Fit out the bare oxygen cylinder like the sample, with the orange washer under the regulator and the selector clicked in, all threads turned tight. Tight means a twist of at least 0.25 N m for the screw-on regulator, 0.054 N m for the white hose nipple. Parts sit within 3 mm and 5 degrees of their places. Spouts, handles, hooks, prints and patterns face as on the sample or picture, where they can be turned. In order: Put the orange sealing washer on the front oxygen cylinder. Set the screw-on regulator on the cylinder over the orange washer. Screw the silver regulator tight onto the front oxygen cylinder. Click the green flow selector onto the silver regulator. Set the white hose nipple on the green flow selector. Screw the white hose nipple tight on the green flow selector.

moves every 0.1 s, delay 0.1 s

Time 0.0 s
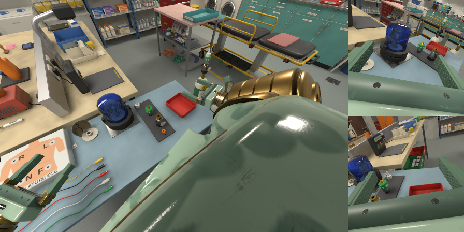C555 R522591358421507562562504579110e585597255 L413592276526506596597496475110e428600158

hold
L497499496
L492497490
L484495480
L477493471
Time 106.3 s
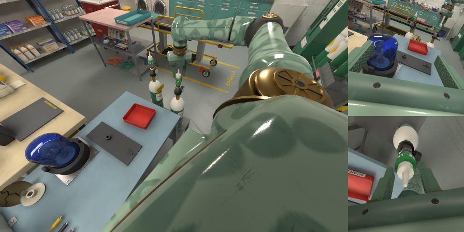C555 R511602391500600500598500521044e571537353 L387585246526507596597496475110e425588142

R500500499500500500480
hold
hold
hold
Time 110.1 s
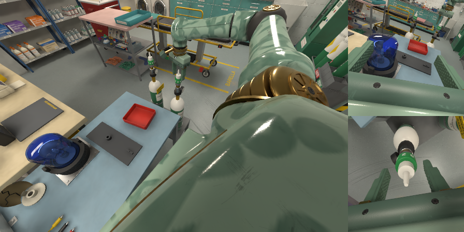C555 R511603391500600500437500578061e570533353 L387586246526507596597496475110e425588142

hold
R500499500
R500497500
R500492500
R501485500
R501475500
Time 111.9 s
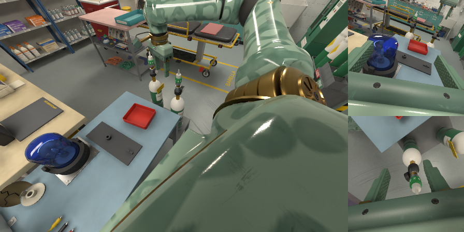C555 R490583372500600500437500578061e560523355 L387585246526507596597496475110e425588142

hold
hold
hold
hold
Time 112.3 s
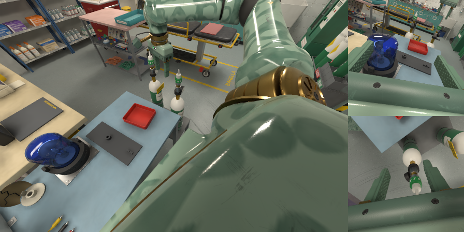C555 R490583372500600500437500578061e560523355 L387585246526507596597496475110e425588142

hold
hold
hold
hold
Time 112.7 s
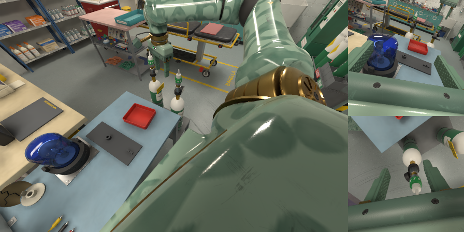C555 R490583372500600500437500578061e560523355 L387585246526507596597496475110e425588142

done
